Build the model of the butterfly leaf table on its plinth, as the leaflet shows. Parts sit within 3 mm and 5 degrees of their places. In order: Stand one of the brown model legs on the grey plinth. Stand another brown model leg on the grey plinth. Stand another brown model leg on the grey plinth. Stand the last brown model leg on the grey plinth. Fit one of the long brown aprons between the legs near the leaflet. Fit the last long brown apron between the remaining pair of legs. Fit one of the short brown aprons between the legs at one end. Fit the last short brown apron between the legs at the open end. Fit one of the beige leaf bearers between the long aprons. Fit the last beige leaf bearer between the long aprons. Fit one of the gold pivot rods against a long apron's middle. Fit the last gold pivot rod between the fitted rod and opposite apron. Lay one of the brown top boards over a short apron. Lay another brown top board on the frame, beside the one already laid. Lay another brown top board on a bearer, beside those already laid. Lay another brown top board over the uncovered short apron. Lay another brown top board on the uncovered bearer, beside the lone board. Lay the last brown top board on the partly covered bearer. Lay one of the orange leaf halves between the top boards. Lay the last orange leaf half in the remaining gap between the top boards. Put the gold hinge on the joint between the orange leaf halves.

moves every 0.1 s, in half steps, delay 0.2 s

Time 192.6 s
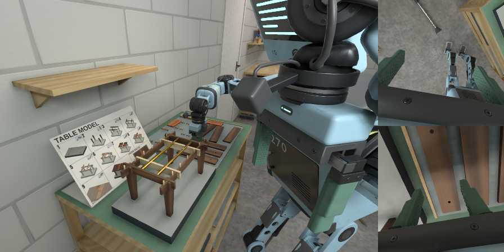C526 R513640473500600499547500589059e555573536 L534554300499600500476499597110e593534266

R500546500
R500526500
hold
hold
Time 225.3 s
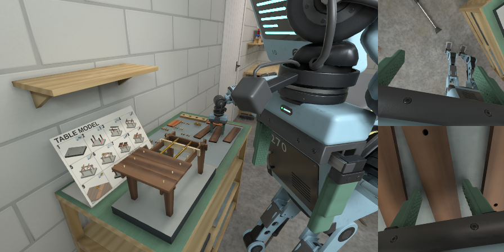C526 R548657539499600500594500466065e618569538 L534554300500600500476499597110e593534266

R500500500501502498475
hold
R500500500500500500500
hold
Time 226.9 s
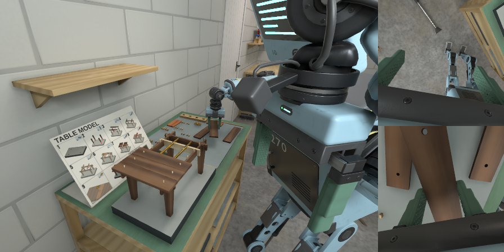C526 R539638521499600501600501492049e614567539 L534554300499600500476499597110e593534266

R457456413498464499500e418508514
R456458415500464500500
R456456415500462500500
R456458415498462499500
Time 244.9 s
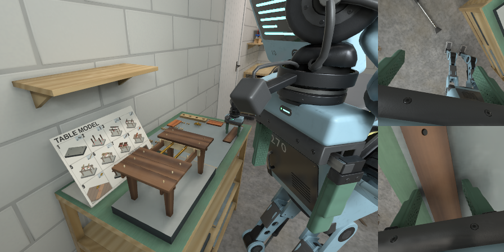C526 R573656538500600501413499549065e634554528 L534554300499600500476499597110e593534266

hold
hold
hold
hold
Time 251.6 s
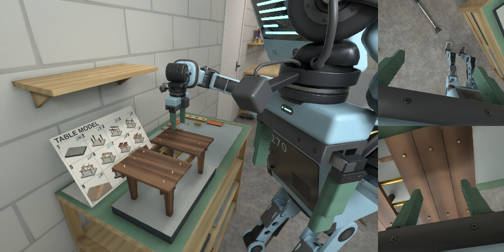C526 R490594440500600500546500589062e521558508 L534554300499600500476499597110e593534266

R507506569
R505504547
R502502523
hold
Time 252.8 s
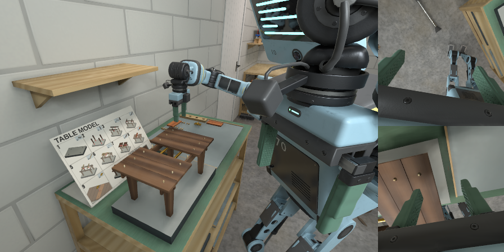C526 R491596461501600500543500590062e532562523 L537555300500600501473499596110e596534268

B486470536
B487473532
B490479526
R499500497 B494488516
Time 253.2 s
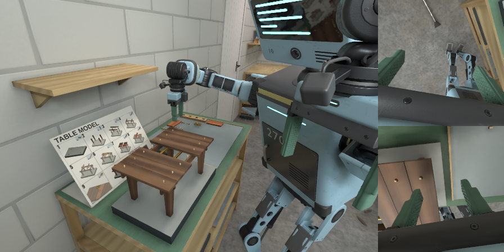C526 R488596462500600500533500594062e522562527 L551554308499600500463499593110e613534280

hold
hold
hold
hold
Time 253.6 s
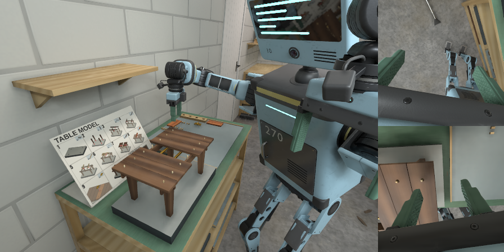C526 R486596462500600500530500596062e517562529 L556554310499600500460499591110e620534287

hold
hold
hold
hold
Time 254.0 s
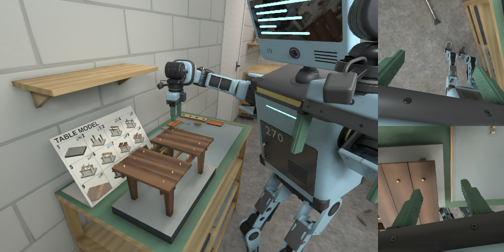C526 R486596462500600500530500596062e517562529 L556554310499600500460500592110e620534287

hold
hold
R502510523500492500508
R501524550500484500500
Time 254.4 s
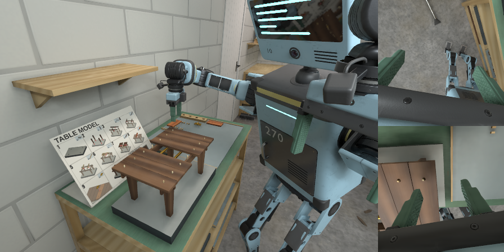C526 R486596462500600500530500596062e517562529 L556554310499600500460499592110e620534287

R504534576500476500500
R504540592500470500500
R506544598500468500500
R506546598500468500500
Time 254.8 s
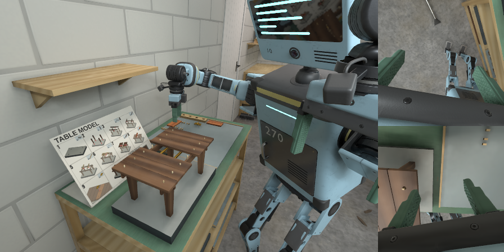C526 R487603477500600500513500599070e527566539 L556554310499600500460499592110e620534287

R503546598500470500500
R499544598500470500500
R497544597500470500500
R495546598500470500500
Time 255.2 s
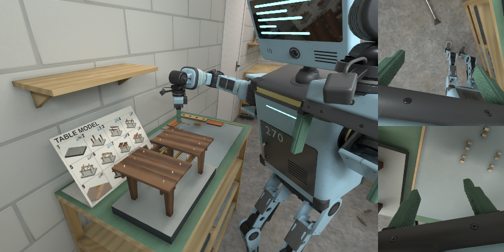C526 R488612495500600500493500600070e539569548 L556554310499600500460499591110e620534287

R493546597500468500500
R490544598501466503500e545504518
R488544597501466503500e534508513
R487544596500466500500
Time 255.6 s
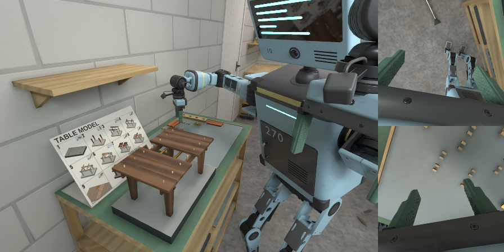C526 R486623519500600500466500594070e554569556 L556554310499600500460499591110e620534287

R484546597500466500500
R482546596500466500500
R480546596500466500500
R478546595502468501500
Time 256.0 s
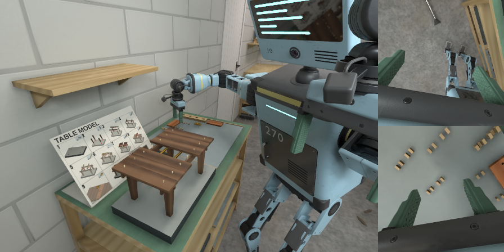C526 R483632538500600500446500584070e557570557 L556554310499600500460499592110e620534287

R478544595501468503500
R478544595499468502500
R478544595500468500500
R479544590502468501500
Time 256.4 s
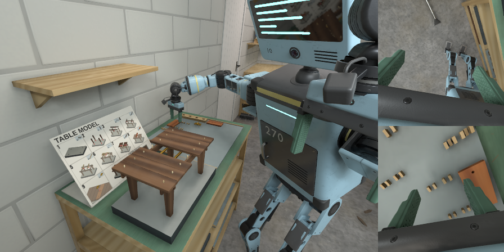C526 R478643562500600499426500567070e553570555 L556554310499600500460499592110e620534287

R483536572502474501500
R488524550502482501500
R492512525
R496504507500496500500
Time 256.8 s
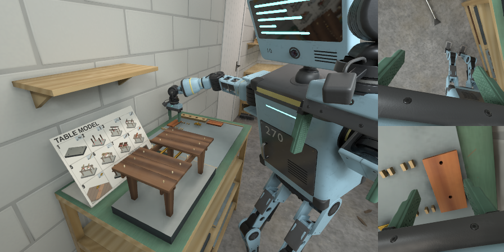C526 R475650577500600500415500553070e545572552 L556554310499600500460499591110e620534287

hold
hold
R500500500
hold
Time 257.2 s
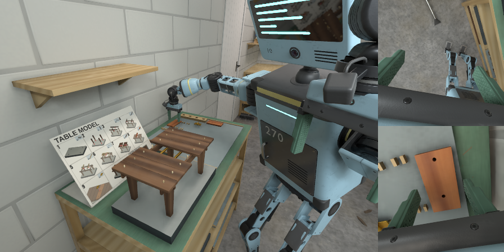C526 R474651579500600500413500550070e542573550 L556554310499600500460499591110e620534287

R502506501
R502518501502502501500
R501524503
R500524500
R500518500
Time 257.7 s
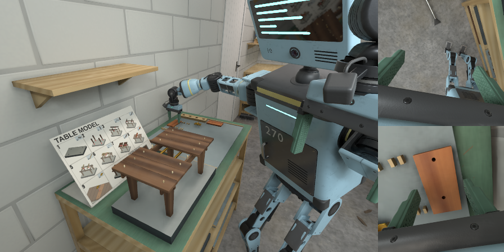C526 R475653579500600501414499551070e542573550 L556554310499600500460499592110e620534287

hold
hold
hold
R500500500500500500476
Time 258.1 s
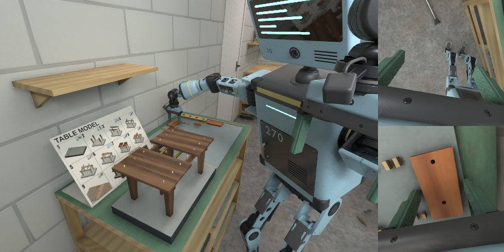C526 R475656579500600501414499551070e541574549 L556554310499600500460499592110e620534287

hold
hold
hold
hold
hold
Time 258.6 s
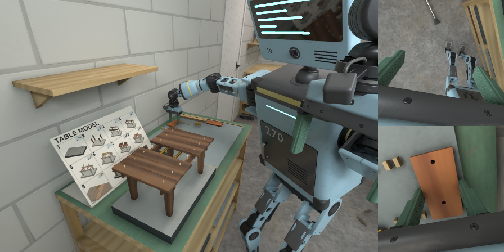C526 R475656579499600501414499551055e541574549 L556554310499600500460499592110e620534287

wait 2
R500480500
R499460497500498500500
R504442479500494500500
R508436457500488500500
R514440433500482500500e548490525
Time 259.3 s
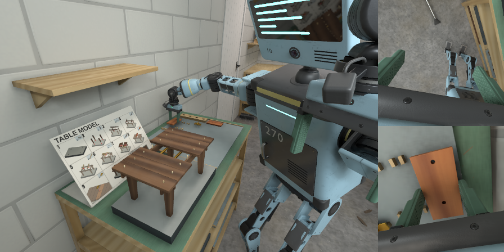C526 R475651578499600501413499550055e543573550 L556554310499600500460499591110e620534287

R518450413498476499500e547498522
R519454402498474499500
R519452402498474499500
R522456401499472497500
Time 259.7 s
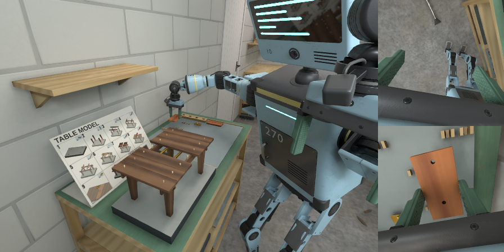C526 R478638562499600501407498536055e553571555 L556554310499600500460499591110e620534287

R520454400498472499500
R520456400498472499500
R522456401498472499500
R522456401499472497500e486506497
